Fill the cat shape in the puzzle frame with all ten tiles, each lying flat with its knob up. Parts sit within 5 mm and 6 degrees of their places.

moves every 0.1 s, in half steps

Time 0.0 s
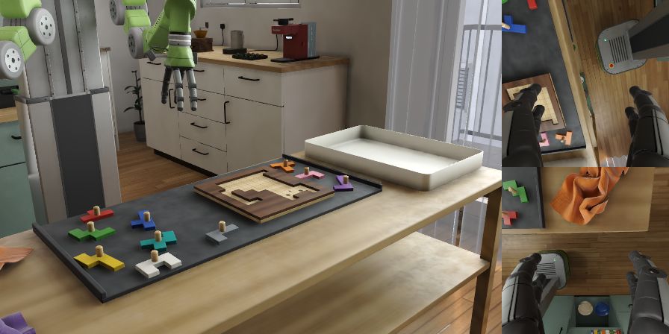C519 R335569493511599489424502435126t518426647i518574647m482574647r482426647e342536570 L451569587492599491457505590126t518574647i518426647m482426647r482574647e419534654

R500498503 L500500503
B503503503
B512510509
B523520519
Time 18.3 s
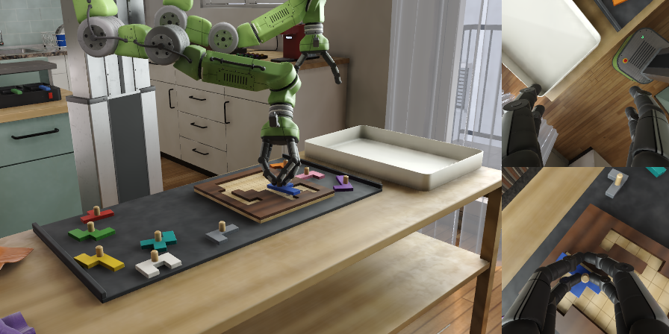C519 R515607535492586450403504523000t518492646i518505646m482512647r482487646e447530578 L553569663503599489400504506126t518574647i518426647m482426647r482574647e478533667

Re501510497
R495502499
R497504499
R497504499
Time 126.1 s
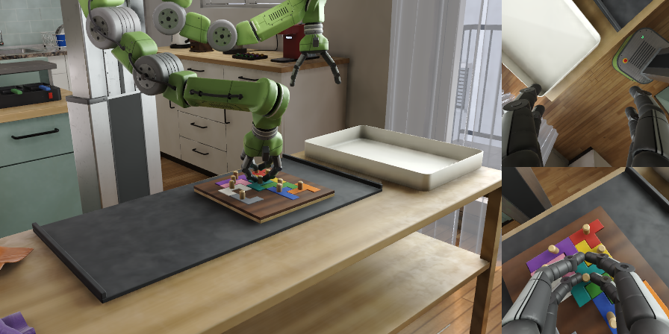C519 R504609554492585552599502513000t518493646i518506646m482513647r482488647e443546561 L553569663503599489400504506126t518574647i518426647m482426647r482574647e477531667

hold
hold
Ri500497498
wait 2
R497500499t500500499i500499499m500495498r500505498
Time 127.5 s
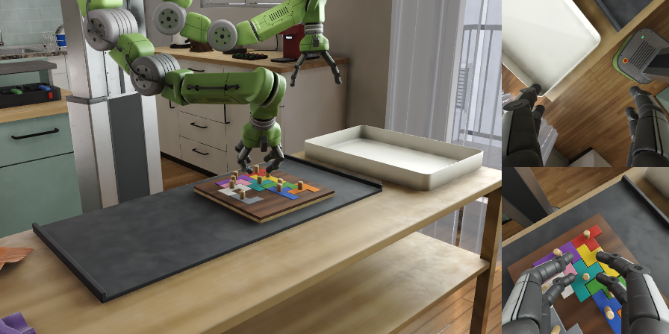C519 R504602555494585552599500513032t518476647i518524647m482524646r482476646e441546562 L553569663503599489400504506126t518574647i518426647m482426647r482574647e477531667

R477430511
R472430516
R471438517501500502500
R472448516
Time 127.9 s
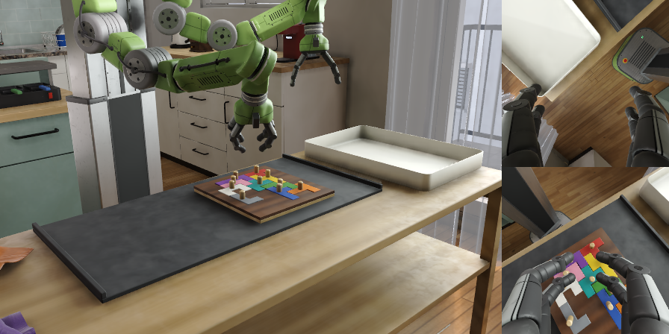C519 R499588558494586551599500512032t518476647i518524647m482524646r482476646e437541564 L553569663503599489400504506126t518574647i518426647m482426647r482574647e477531667

R478460513
R483470507
R487480505
hold
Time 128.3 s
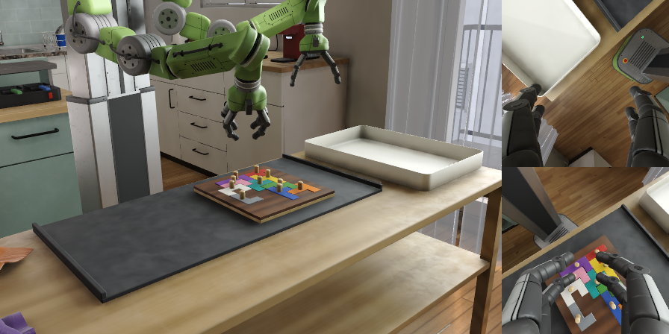C519 R496582559494585552599500512032t518476647i518524647m482524646r482476646e433534566 L553569663503599489400504506126t518574647i518426647m482426647r482574647e477531667

R497496502
hold
hold
hold
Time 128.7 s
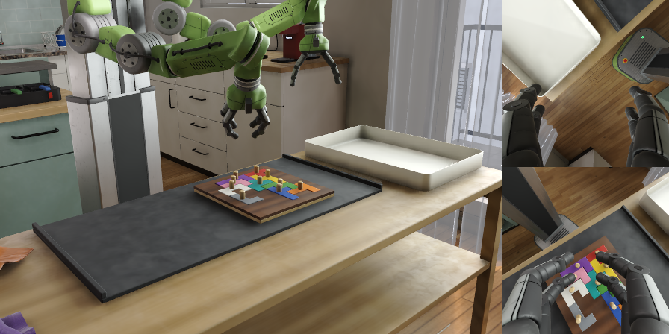C519 R496581560493585552599500512032t518476647i518524647m482524646r482476646e433533566 L553569663503599489400504506126t518574647i518426647m482426647r482574647e477531667

hold
hold
hold
hold
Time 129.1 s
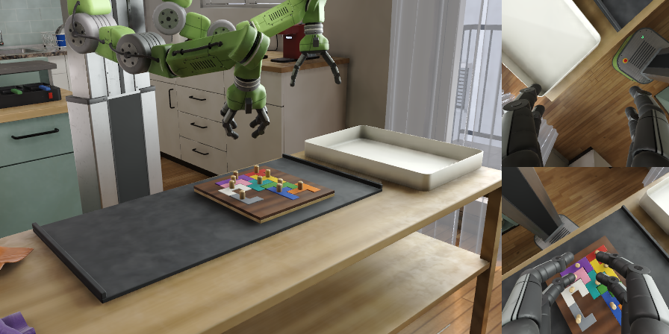C519 R496581560493585552599500513032t518476647i518524647m482524646r482476646e433533566 L553569663503599489400504506126t518574647i518426647m482426647r482574647e477531667

done
